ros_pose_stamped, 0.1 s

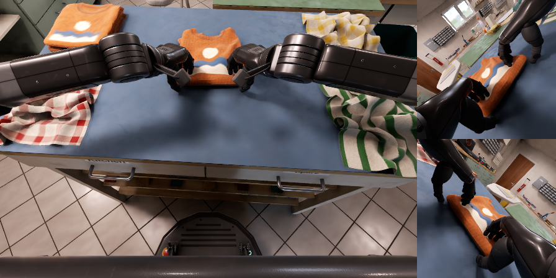R 523 -83 884, 19 9 -98, 88 43 21, 46, tips 15 16 124, 21 77 126, 4 78 126, -13 78 122, -28 80 109. L 525 71 884, 19 -9 -98, -88 43 -21, 47, tips 15 -16 124, 21 -77 126, 4 -77 126, -13 -78 122, -28 -80 109. Base. Head 0 56. Camera 112 0 1298, 47 0 -88, 0 -100 0
right_pose: {position: {x: 0.5233, y: -0.0835, z: 0.8836}, orientation: {x: 0.527, y: 0.843, z: 0.090, w: 0.055}}
right_gripper: {position: 0.0465}
right_thumb: {thumb_x: 0.0152, thumb_y: 0.0160, thumb_z: 0.1243}
right_index: {index_x: 0.0213, index_y: 0.0773, index_z: 0.1255}
right_middle: {middle_x: 0.0038, middle_y: 0.0777, middle_z: 0.1256}
right_ring: {ring_x: -0.0126, ring_y: 0.0779, ring_z: 0.1216}
right_little: {little_x: -0.0278, little_y: 0.0802, little_z: 0.1087}
left_pose: {position: {x: 0.5246, y: 0.0709, z: 0.8839}, orientation: {x: -0.527, y: 0.843, z: -0.090, w: 0.055}}
left_gripper: {position: 0.0466}
left_thumb: {thumb_x: 0.0146, thumb_y: -0.0158, thumb_z: 0.1245}
left_index: {index_x: 0.0215, index_y: -0.0774, index_z: 0.1257}
left_middle: {middle_x: 0.0045, middle_y: -0.0774, middle_z: 0.1257}
left_ring: {ring_x: -0.0129, ring_y: -0.0784, ring_z: 0.1218}
left_little: {little_x: -0.0275, little_y: -0.0804, little_z: 0.1095}
base: {forward: 0.0000, left: 0.0000, turn_left: 0.000}
head: {pan: -0.002, tilt: 0.979}

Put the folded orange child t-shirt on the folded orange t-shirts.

right_pose: {position: {x: 0.5241, y: -0.0835, z: 0.8819}, orientation: {x: 0.525, y: 0.844, z: 0.090, w: 0.055}}
right_gripper: {position: 0.0410}
right_thumb: {thumb_x: 0.0152, thumb_y: 0.0190, thumb_z: 0.1243}
right_index: {index_x: 0.0213, index_y: 0.0754, index_z: 0.1255}
right_middle: {middle_x: 0.0038, middle_y: 0.0757, middle_z: 0.1256}
right_ring: {ring_x: -0.0126, ring_y: 0.0740, ring_z: 0.1216}
right_little: {little_x: -0.0279, little_y: 0.0746, little_z: 0.1087}
left_pose: {position: {x: 0.5255, y: 0.0715, z: 0.8812}, orientation: {x: -0.528, y: 0.843, z: -0.090, w: 0.055}}
left_gripper: {position: 0.0398}
left_thumb: {thumb_x: 0.0151, thumb_y: -0.0193, thumb_z: 0.1240}
left_index: {index_x: 0.0210, index_y: -0.0750, index_z: 0.1252}
left_middle: {middle_x: 0.0045, middle_y: -0.0754, middle_z: 0.1252}
left_ring: {ring_x: -0.0128, ring_y: -0.0739, ring_z: 0.1218}
left_little: {little_x: -0.0275, little_y: -0.0759, little_z: 0.1095}
head: {pan: 0.000, tilt: 0.978}
